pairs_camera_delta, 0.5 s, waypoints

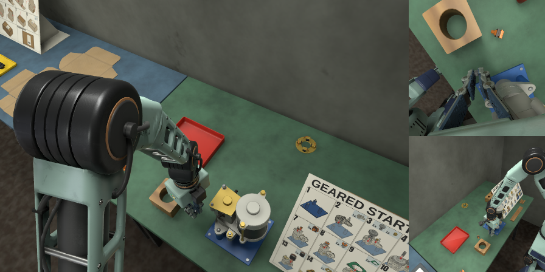R -27 213 850, 9 62 78, 73 -57 37, 10. Base. Camera 1719, -10 -61 -79

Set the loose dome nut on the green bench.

position x=+1 y=+27 z=+37 rotation rx=+1.2 ry=+5.6 rz=+6.6 grip=-3 | base forward=+0 left=+0 turn_left=+0.0
